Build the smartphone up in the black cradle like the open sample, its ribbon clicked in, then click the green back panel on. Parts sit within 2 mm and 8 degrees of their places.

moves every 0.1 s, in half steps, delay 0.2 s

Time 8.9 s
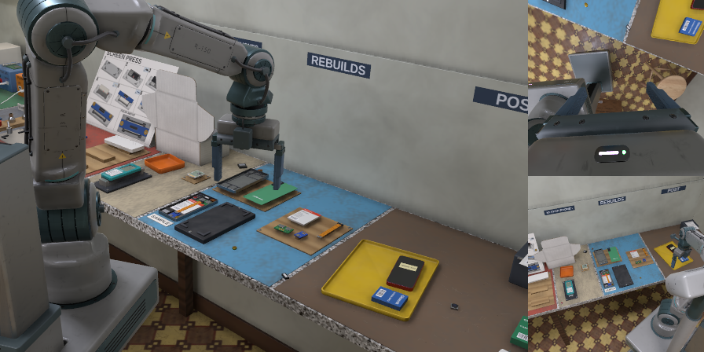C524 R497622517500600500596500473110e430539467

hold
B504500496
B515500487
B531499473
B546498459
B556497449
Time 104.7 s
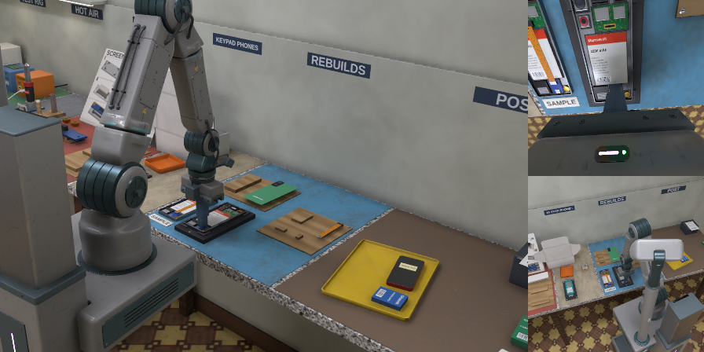C524 R467688592499600500576501435000e452546566

hold
hold
R500492500
R502484502
R507478503
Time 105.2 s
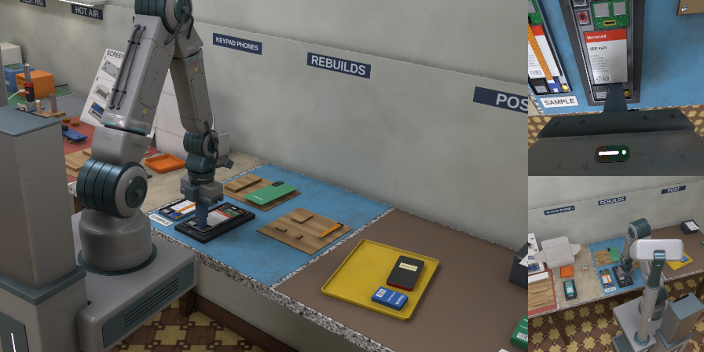C524 R467688592499600500576501435000e452547566

R514478508
R523482512
R527488513
R520494511
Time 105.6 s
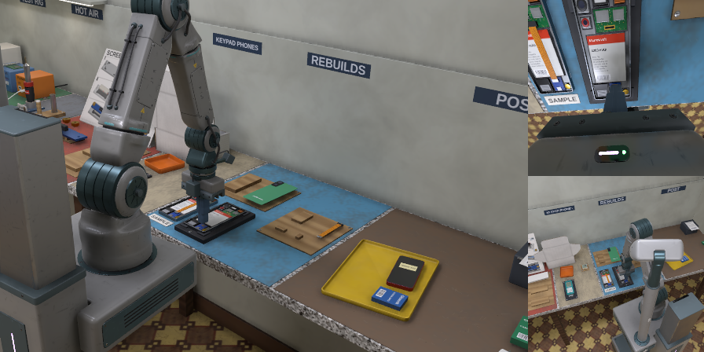C524 R469684593499600500576501435000e450544563

hold
hold
hold
hold
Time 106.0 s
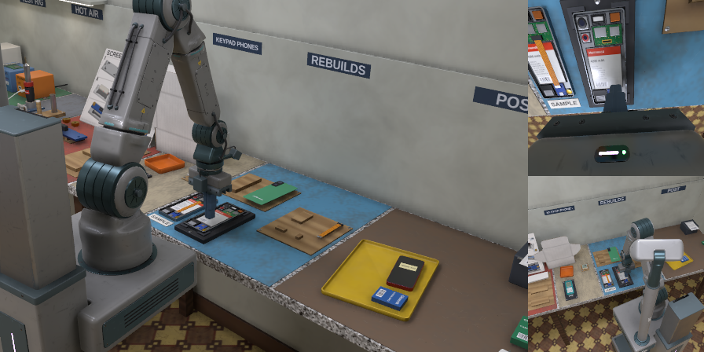C524 R472683594499600500576501435000e451545563

R504484499500500500528
R514470499
R539470501
R565482500
R594492501
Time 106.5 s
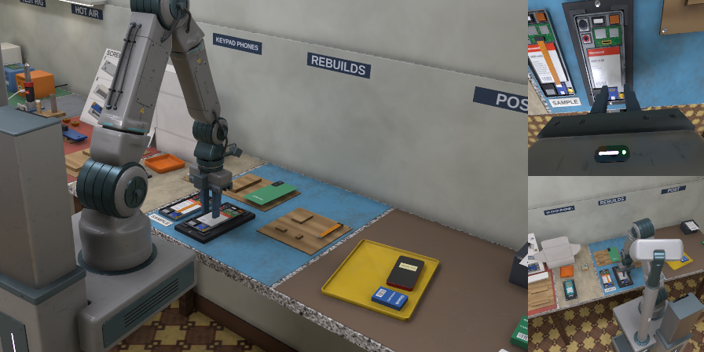C524 R474679594499600500576501435028e451543559

R612496500
R620498500
R620500500
R620500502
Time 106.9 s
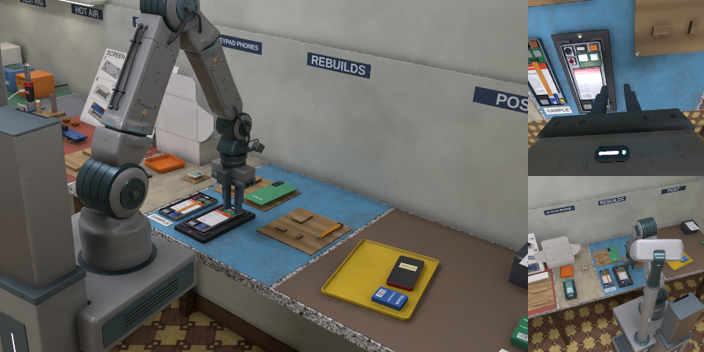C524 R493678594499600500576501435028e461546560

R622500502
R622500502
R620500500
R618500501
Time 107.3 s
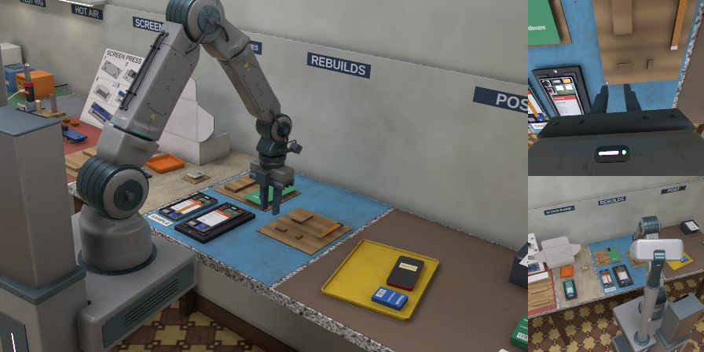C524 R517678595498600500576501435028e473553561

R616500501
R602508502
R584518501
R555530502
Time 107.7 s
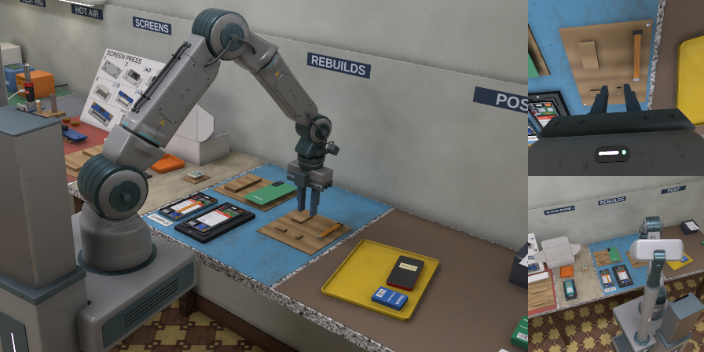C524 R541678595498600501576502435028e486562562

R531538502
R513530502
R504518499
hold
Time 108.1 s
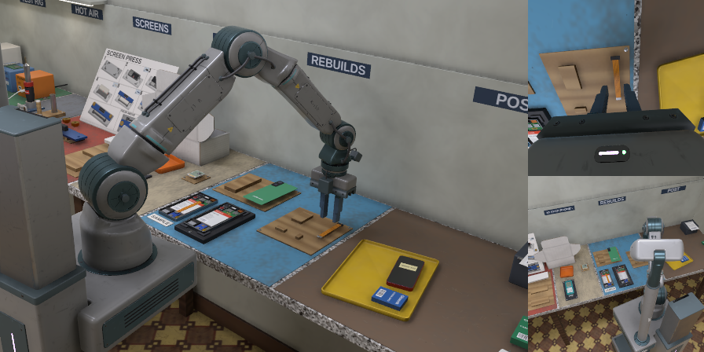C524 R551684595498600501576502435028e492569563

hold
hold
hold
hold
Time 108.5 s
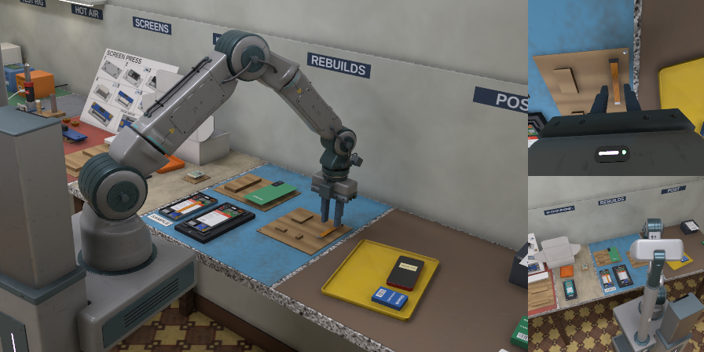C524 R551685595499600501576502435028e492569563

R500508502
R500516502
R500522502500502500500
R500522500
R500518500
R500512500
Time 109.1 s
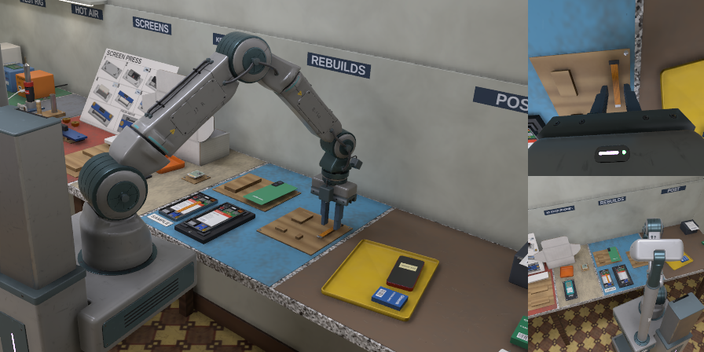C524 R551688595499600501576502435028e493571564

hold
hold
R500500498
hold
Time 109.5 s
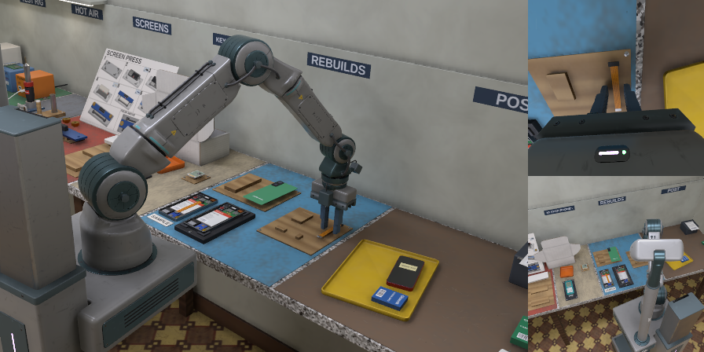C524 R551691595499600501575502434028e494572565

hold
R500500500500500500481
hold
hold
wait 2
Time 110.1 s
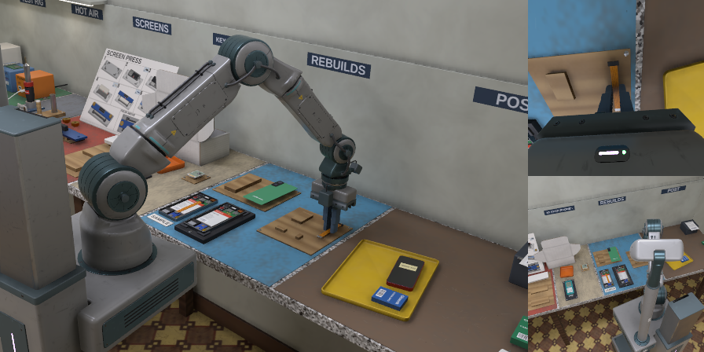C524 R551691595499600501575502434012e494572565

hold
R498482500
R494466501
R478452502
R456452504
R424466506
R402484508
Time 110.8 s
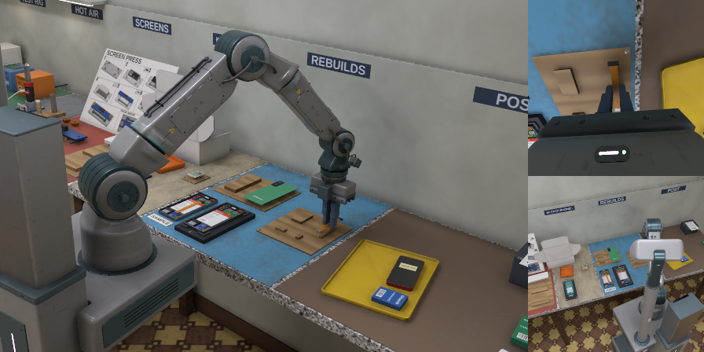C524 R550685595499600501575502434012e491568564

R388498510
R384500511
R382500510
R382500510
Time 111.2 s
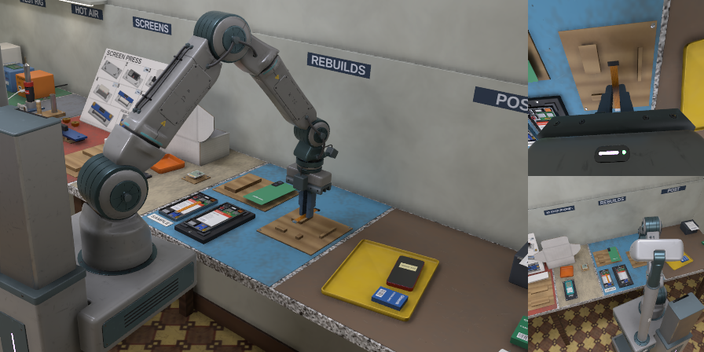C524 R529681597499600501576501435012e477557564

R382500511
R382500511
R382500511
R384500509
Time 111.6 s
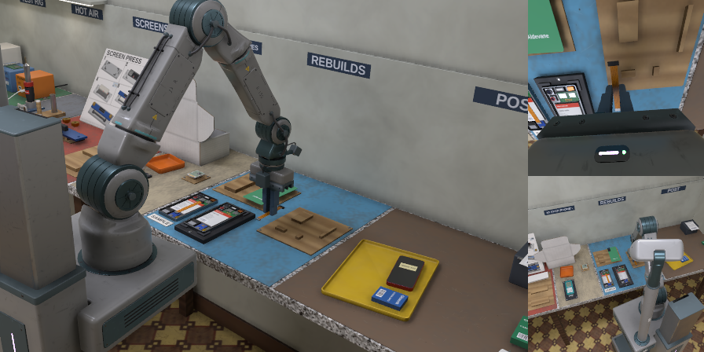C524 R505681599499600500576501435012e465550564

R394502509
R410506508
R436520506
R460530503
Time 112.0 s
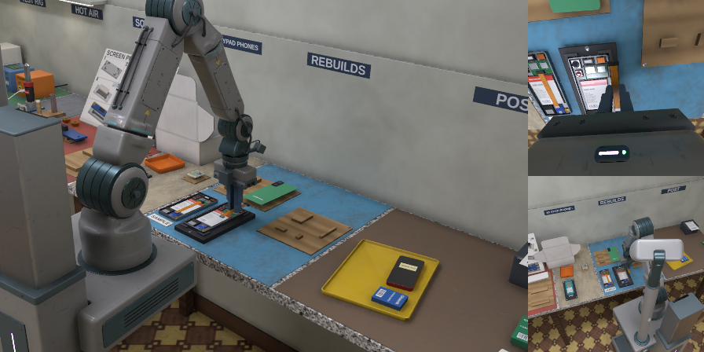C524 R483681601499600500576500435012e454547565

R482530501
R494520501
R500510500
hold
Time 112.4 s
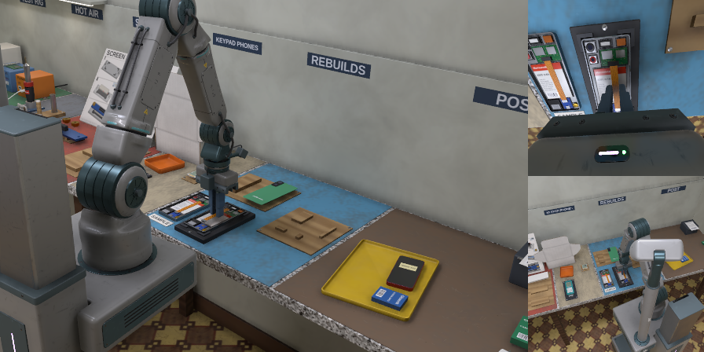C524 R476686602499600500576500435012e454549569

hold
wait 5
R500502500
R500504500
R500504500
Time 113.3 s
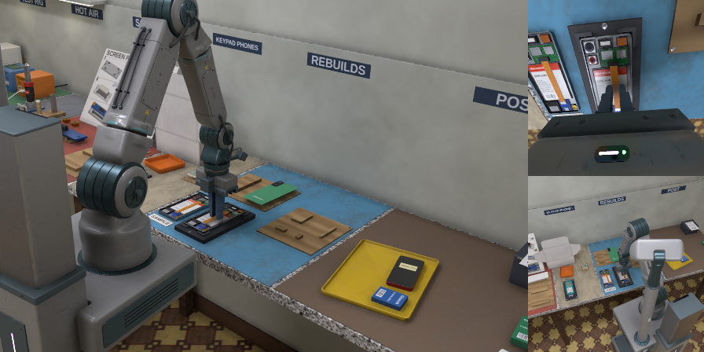C524 R476687602499600500576501435012e454549570

hold
R500502500
hold
hold
hold
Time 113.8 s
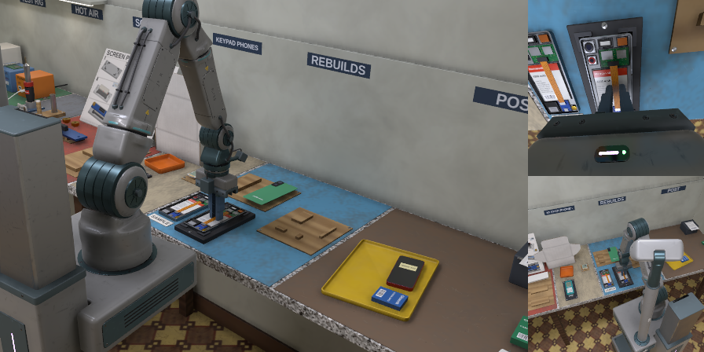C524 R476688602499600500576501435012e455549570

R500500500500500500508
hold
hold
hold
R500498500
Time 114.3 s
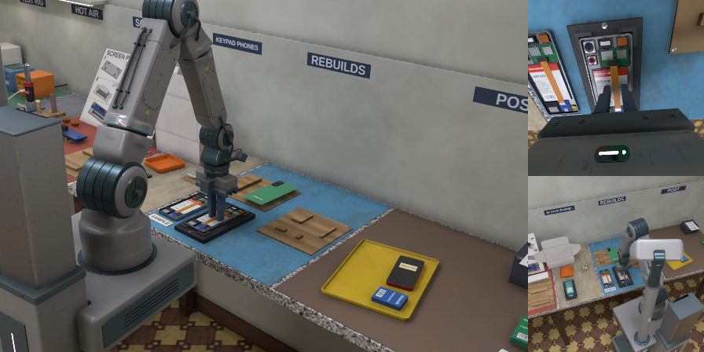C524 R476688602499600500576501435020e455549570

R500492500
R500490500
hold
hold
hold
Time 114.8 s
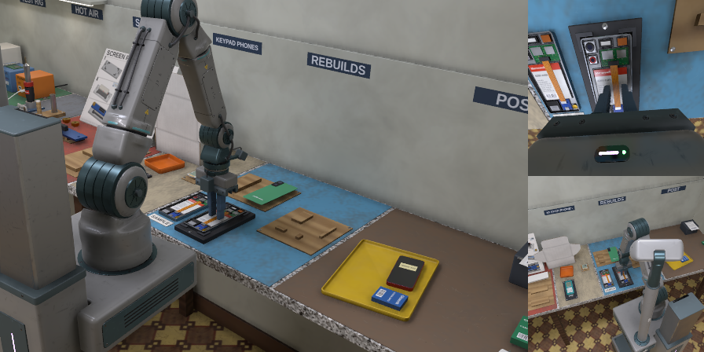C524 R476686602499600500576501435020e454549569

R500500498500500500481
hold
R500500500
hold
R500502500
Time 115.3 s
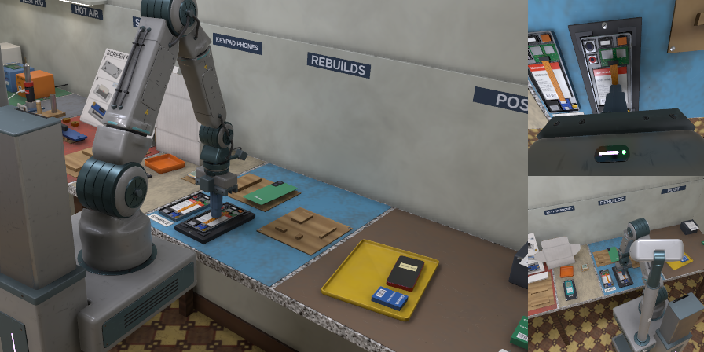C524 R476686602499600500576501435000e454549569

R500508500
R500510500
R500510500
R500508500
R500510500
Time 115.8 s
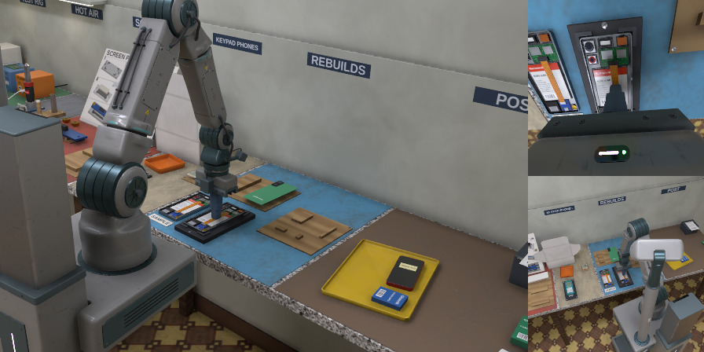C524 R476687602499600500576501435000e454549570

hold
R500512500
R500508500
R500506500
R500500500
R500494500
R500492500
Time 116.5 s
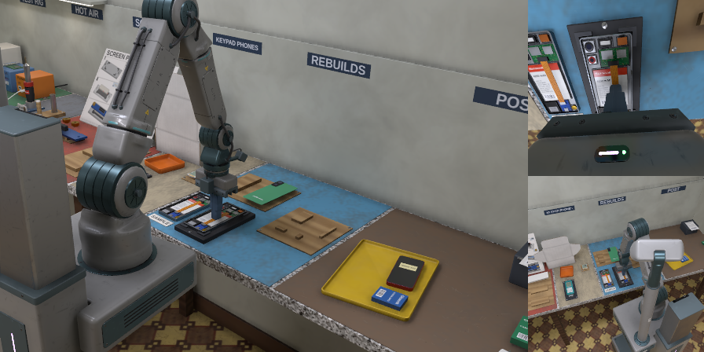C524 R476687602499600500576501435000e454549570

hold
hold
hold
R503482504500500500540
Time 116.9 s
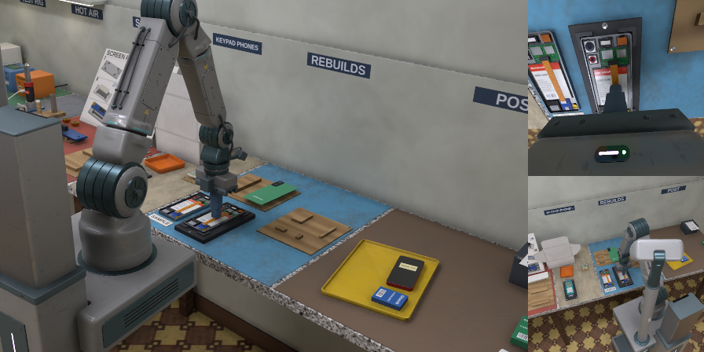C524 R476686602499600500576501435000e454549569

R508464511500500500540
R524456530500500500540
R540462550500500500540
R558476575500502500540
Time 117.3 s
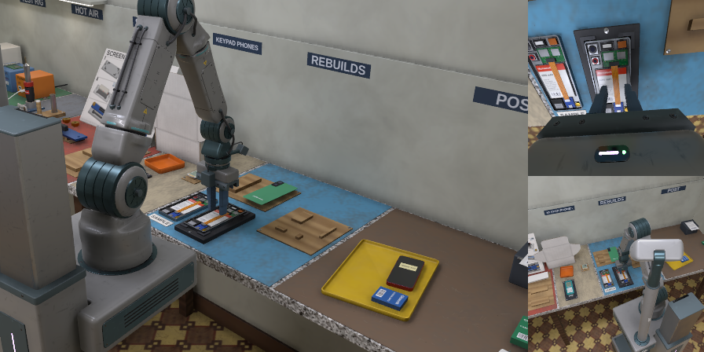C524 R477681604499600500576501435040e452547566

R569490587500504500523
R574500594
R577502596
R575500596502502498500
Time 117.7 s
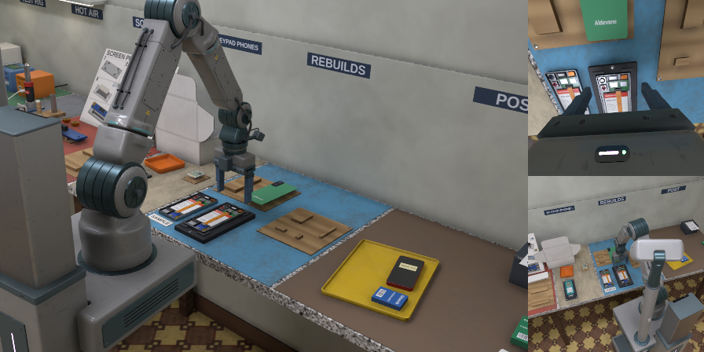C524 R488678618499600500575501433092e456550571

R572500594
R567500587502504500500
R561502578
R547514558500502500500
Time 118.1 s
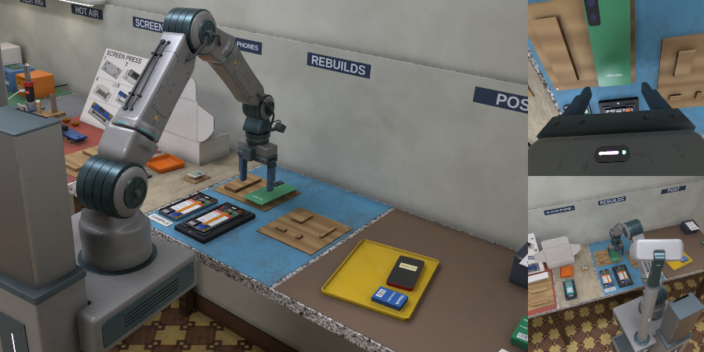C524 R505678639499600500573501432092e465564584

R530528539
R514532520
R505524507
hold
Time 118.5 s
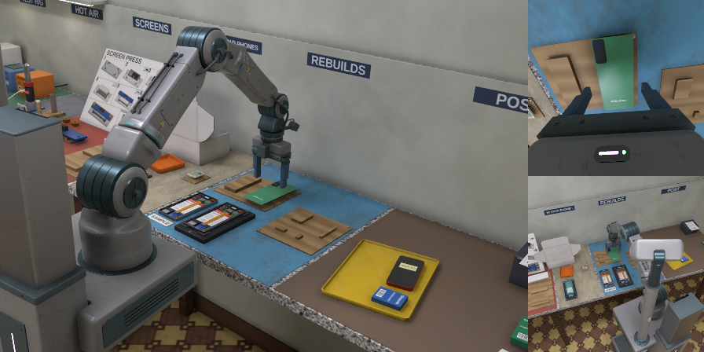C524 R512682648498600500573501431092e469572589

R500504498
hold
R500500500
hold
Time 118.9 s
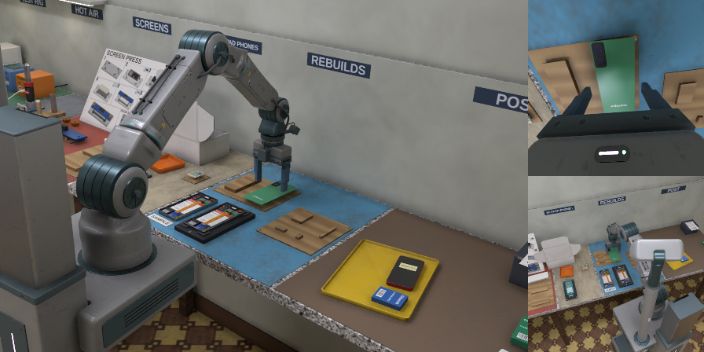C524 R512684648498600500573501431092e470574590

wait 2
R500508500
R502518500500498500500
R502524500
R500524498
R500518498
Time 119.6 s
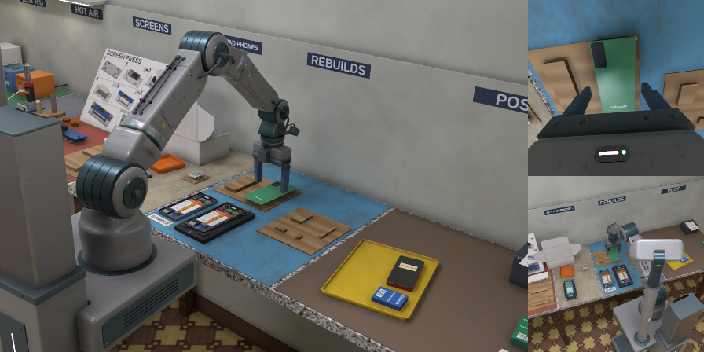C524 R512686648498600500573501432092e470575591

R500514500
hold
hold
hold
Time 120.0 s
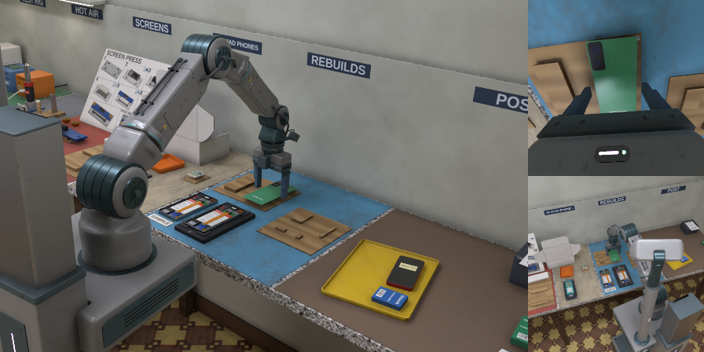C524 R512689648498600500573501432092e471577592

R500500500500500500479
hold
hold
hold
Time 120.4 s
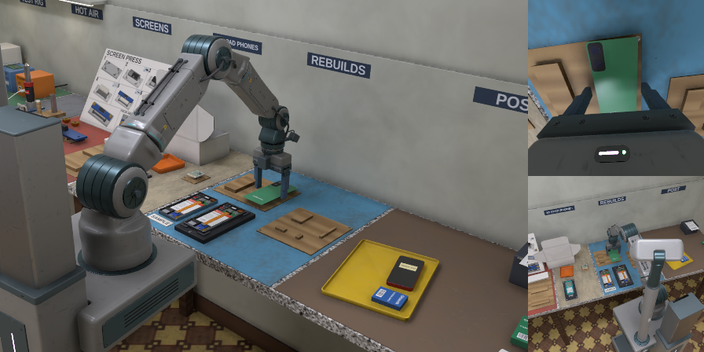C524 R512690648498600500573501432077e471577592

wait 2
R500484498
R497468496
R487456486
R476456470
R458470449500498500500
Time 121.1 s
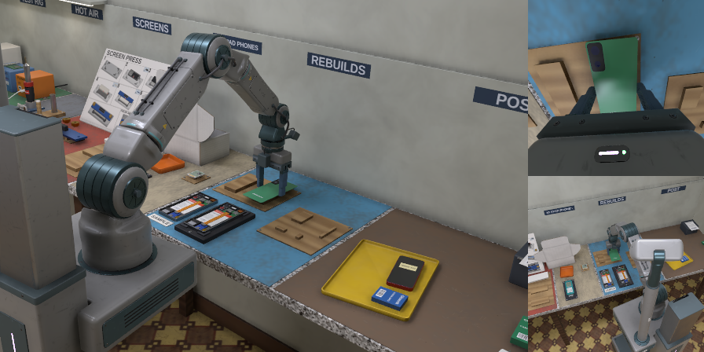C524 R512687648498600500573501432075e471575591

R445484433
R433498421
R430500415500498500500
R429500413
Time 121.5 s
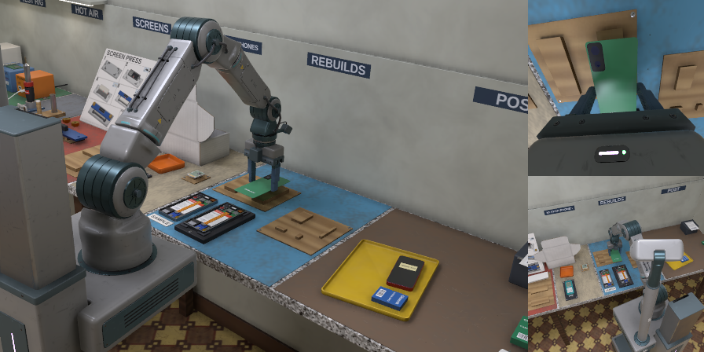C524 R503681637499600500574501433075e464562582

R430500415
R428500416498498502500
R430500417
R438502426498498500500
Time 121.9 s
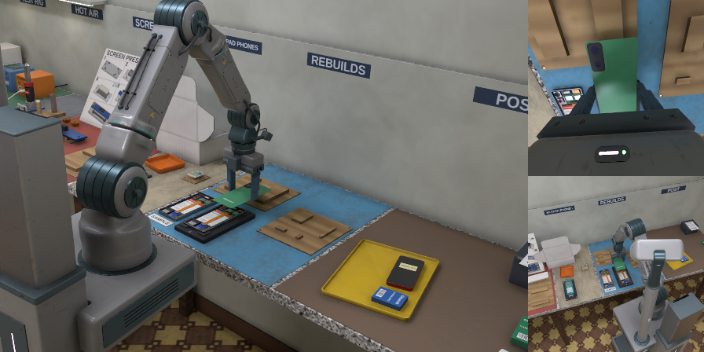C524 R489681620499600500575501434075e457552573

R450508440500498500500
R466520459
R481530475
R492528489
